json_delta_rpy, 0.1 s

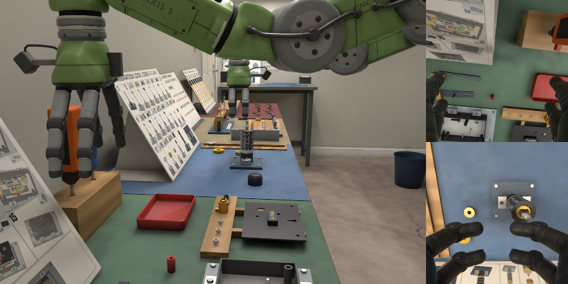R 469 -167 130, -2 0 -100, -49 87 1, 28, tips 19 -22 131, 18 22 131, -18 22 130, -18 -22 131. L 344 436 178, 0 0 -100, 54 -84 0, 126, tips 18 74 147, 18 -74 147, -18 -74 147, -18 74 147. Base. Camera -80 744 306, 56 -80 -23, -82 -58 -1

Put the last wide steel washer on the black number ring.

{"right": {"position": {"x": 17.5, "y": -10.1, "z": -5.9}, "rotation": {"roll": -0.1, "pitch": -0.1, "yaw": -0.2}, "grip": 0.22}}
